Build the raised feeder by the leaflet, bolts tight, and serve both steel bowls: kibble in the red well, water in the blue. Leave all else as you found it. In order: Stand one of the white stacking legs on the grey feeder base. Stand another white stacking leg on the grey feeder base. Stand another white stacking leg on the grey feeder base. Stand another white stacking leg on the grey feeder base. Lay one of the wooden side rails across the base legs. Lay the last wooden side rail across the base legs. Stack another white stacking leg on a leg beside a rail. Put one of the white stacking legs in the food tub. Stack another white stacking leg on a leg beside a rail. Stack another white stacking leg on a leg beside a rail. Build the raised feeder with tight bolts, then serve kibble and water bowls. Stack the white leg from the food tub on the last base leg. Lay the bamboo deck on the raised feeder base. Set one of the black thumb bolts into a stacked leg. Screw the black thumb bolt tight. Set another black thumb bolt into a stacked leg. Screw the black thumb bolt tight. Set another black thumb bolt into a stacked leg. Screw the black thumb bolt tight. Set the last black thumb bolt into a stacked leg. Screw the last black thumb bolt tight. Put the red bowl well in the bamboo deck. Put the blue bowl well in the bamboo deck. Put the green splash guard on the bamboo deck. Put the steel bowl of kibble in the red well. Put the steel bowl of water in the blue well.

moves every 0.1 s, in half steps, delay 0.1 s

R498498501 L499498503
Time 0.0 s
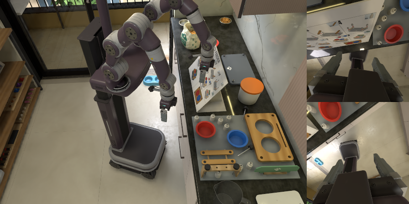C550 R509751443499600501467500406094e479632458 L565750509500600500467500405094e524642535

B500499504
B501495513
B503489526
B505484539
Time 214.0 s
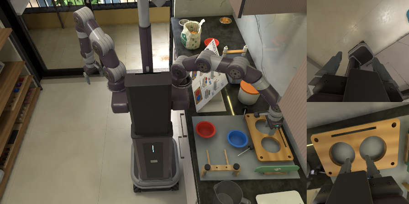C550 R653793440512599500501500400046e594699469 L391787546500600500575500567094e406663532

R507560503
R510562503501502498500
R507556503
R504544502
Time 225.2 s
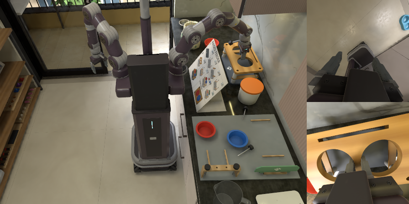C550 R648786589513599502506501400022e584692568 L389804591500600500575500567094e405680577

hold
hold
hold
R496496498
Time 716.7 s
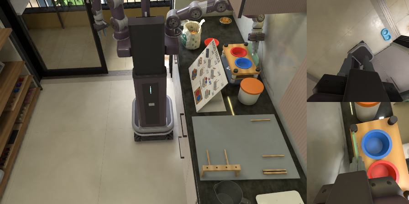C550 R666775587500588453400499497005e601699622 L387789671500600500574500567036e406667653

hold
hold
R497506501
R497508501
hold
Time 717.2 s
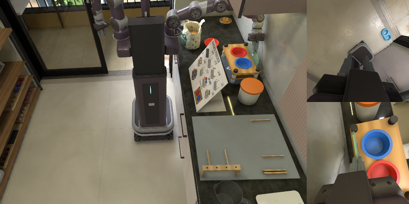C550 R666775587501588452400499497005e602700622 L387789671500600500574500567036e406667653

hold
hold
R497502501502500501525
R498496504
R497478512
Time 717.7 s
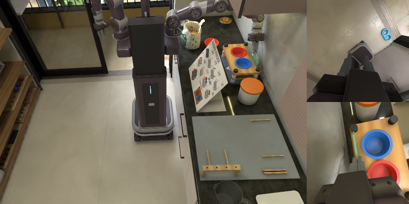C550 R666775587501588452400499497007e602700622 L387789671500600500574500567036e406667653

R496456513
R489448490
R483450456500504500500
R479464423500506500500
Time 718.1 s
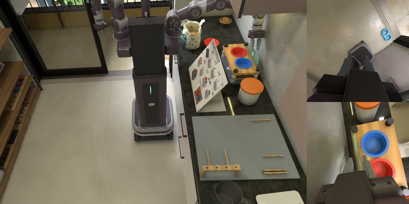C550 R666768588501588453400499496030e600695622 L387789671500600500574500567036e406667653

R475482404502508501500
R470492397
R463498400500504500500
R458506422498492499500
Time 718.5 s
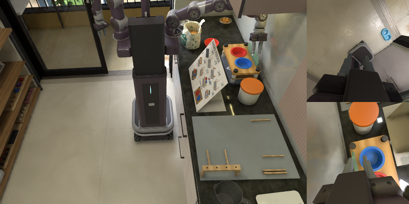C550 R661764569499589454400499501030e597694612 L387789671500600500574500567036e406667653

R453514444497478501500
R451522463498468499500
R449528473500464500500
R445530480500462500500
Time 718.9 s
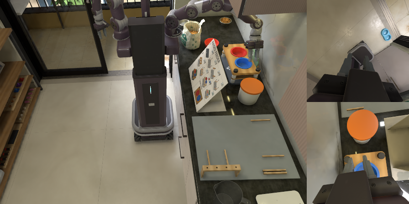C550 R652767555505588453401499488030e591687606 L387789671500600500574500567036e406667653

R444530487500462500500
R445524498500462500500
R447514514500466500500
R442498543500476500500
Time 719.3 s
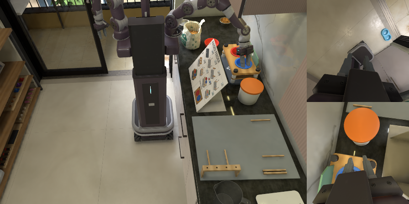C550 R641773552518588457408499461030e582679602 L387789671500600500574500567036e407667653

R437484567502486501500
R438476583
R443474590500502500500
R449476593500516500500
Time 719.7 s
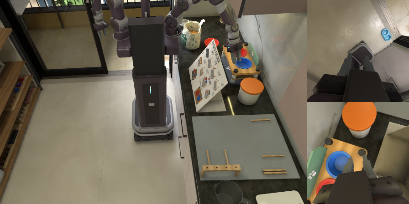C550 R629771564524588460414500449030e572669608 L387789671500600500574500567036e407667653

R450480596502530501500
R452482597501534503500
R454482596501532503500
R452484595502528501500
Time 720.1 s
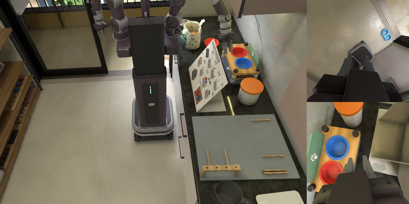C550 R618767584517588456407500463030e564663621 L387789671500600500574500567036e407667653

R455484589502526501500
R466486570501520503500
R482488547499510502500
R518486513493488497500
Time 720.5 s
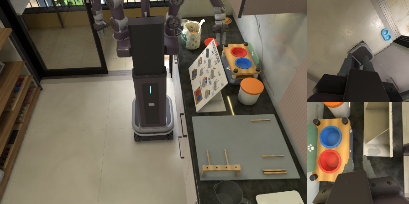C550 R609763602509588454402500480030e559659630 L387789671500600500574500567036e407667653

R553478487485468490500
R570472483480456486500
R571468490480452486500
R571468501479452488500
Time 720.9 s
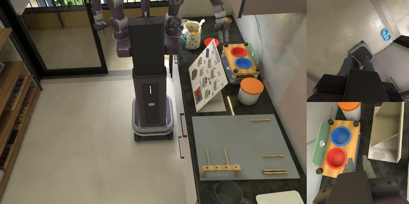C550 R617760602523583449408502462030e558659631 L387789671500600500574500567036e406667653

R570468507481452489500
R567470517483452490500
R564472524483450490500
R558474532482450491500
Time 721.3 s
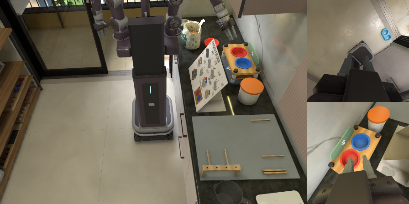C550 R631754603547574451427502432030e557660631 L387789671500600500574500567036e406667653

R552474536484450492500
R546478542485450495500
R540480546485450495500
R534486550486450498500
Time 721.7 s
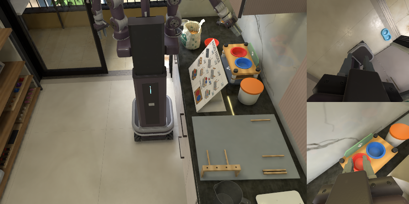C550 R642750611566566464456495410030e556661631 L387789671500600500574500567036e406667653

R529488551485450499500
R521490552484450501500e492508498
R516494554484452501500e497502501
R510498554483452503500e500500500
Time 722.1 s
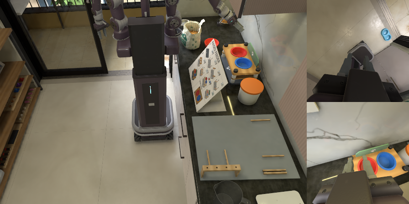C550 R647748621576563482490484402030e554663631 L387789671500600500574500567036e406667653

R505500549483454503500
R503500530488470501500e500500500 Le501500498
R501496512
R503496504500498500500
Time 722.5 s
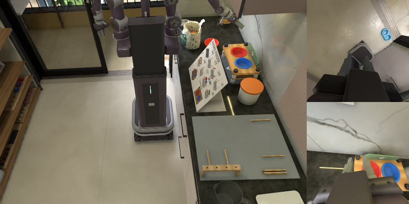C550 R648749630577564498519473406030e554663631 L387789671500600500574500567036e406667653

hold
hold
hold
hold
R472526507508504520500
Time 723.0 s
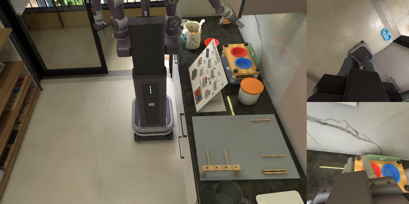C550 R648748631577564498520473406030e554663631 L387789671500600500574500567036e407667653

R442556514515506538500
R427564514517508548500
R421560511516510550500
R414552508514512549500
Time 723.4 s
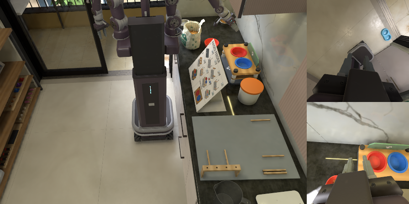C550 R639757633561579501521485403030e554663631 L387789671500600500574500567036e407667653

R411544506510514549500
R406536502506516552500
R403530498504516551500
R402520495502516552500
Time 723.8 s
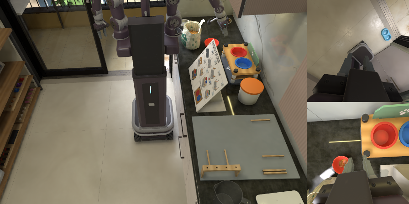C550 R620767634530595503514499401030e555661631 L387789671500600500574500567036e407667653

R408512494499516548500
R440504496498512532500
R477500498
R496500500
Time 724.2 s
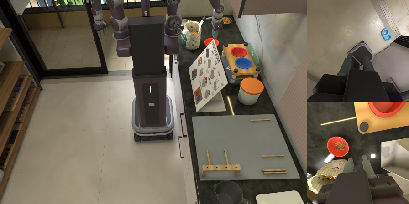C550 R603770632501600501503501400030e556661631 L387789671500600500574500567036e407667653

hold
hold
hold
R502502519501494498520
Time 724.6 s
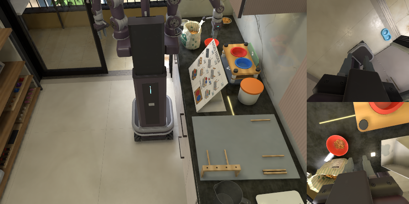C550 R603770632499600501503501400030e556661631 L387789671500600500574500567036e407667653

R506506543501486498500
R510512571499480497500
R511516592500474496500
R515518603502472496500
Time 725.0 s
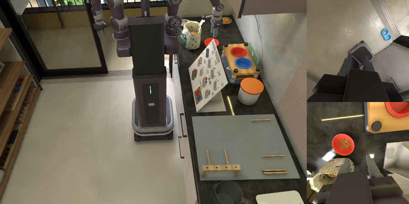C550 R604772643501600500514500401050e558662634 L387789671500600500574500567036e407667653

R514518604502474496500
R516518605503478495500
R521520603504480495500
R535528594504486495500
